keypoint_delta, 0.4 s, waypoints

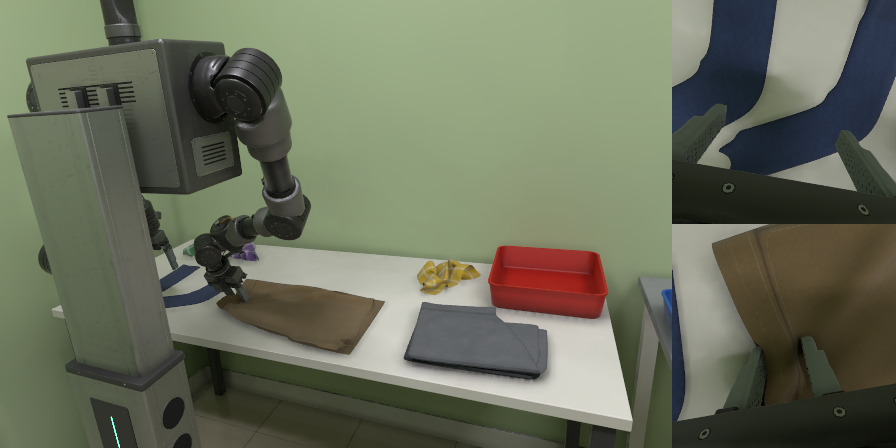R -350 618 1299, 22 90 37, 91 -6 -41, 36. L -608 522 1386, 11 97 23, 91 0 -40, 110. Base. Camera 636, -2 30 95, 100 8 0

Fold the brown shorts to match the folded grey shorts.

R508502497509500496491501504 L500500500 B500500500
